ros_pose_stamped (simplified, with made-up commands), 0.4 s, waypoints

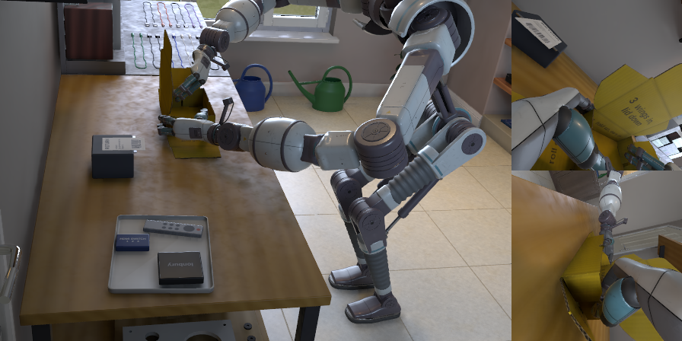R 763 -178 806, 70 10 -71, 2 99 16, 0, tips 19 48 152, 29 64 154, 5 66 154. L 770 27 818, 1 -99 -16, -98 -4 18, 114, tips 25 9 153, 30 -125 155, 5 -125 155. Base. Camera 1027 1817 1633, -24 -85 -48, -97 22 9
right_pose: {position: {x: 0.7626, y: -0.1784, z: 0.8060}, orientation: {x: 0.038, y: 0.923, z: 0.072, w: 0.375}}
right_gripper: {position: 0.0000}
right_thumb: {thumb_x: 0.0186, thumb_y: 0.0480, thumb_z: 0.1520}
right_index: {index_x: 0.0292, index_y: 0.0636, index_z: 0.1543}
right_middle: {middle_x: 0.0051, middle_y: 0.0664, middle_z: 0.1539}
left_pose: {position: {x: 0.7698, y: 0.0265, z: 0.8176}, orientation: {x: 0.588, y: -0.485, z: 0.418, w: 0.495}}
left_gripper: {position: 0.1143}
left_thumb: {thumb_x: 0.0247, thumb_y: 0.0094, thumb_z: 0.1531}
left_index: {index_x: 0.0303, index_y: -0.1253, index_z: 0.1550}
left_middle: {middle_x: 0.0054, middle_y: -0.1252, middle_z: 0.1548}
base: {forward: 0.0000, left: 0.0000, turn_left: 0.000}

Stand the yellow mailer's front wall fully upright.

right_pose: {position: {x: 0.7634, y: -0.1788, z: 0.7997}, orientation: {x: 0.039, y: 0.926, z: 0.072, w: 0.368}}
right_thumb: {thumb_x: 0.0275, thumb_y: 0.0790, thumb_z: 0.1380}
right_index: {index_x: 0.0286, index_y: 0.0416, index_z: 0.1437}
right_middle: {middle_x: 0.0066, middle_y: 0.0549, middle_z: 0.1491}
left_pose: {position: {x: 0.7622, y: 0.0276, z: 0.8074}, orientation: {x: 0.578, y: -0.502, z: 0.420, w: 0.489}}
left_gripper: {position: 0.0980}
left_thumb: {thumb_x: 0.0014, thumb_y: 0.0022, thumb_z: 0.1519}
left_middle: {middle_x: 0.0054, middle_y: -0.1246, middle_z: 0.1548}
